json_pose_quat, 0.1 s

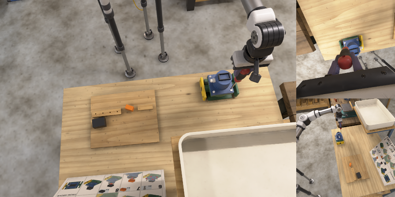R 866 144 239, 0 0 -100, -36 -93 0, 31. Base. Camera 1072 -254 995, -34 6 -94, 43 90 -9
{"arm": {"position": [0.866, 0.144, 0.239], "rotation": [0.001, -0.983, 0.184, 0.000], "gripper": 0.031}, "base": [0.000, 0.000, 0.000]}

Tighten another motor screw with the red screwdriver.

{"arm": {"position": [0.867, 0.144, 0.239], "rotation": [0.001, -0.997, -0.081, 0.000], "gripper": 0.022}}
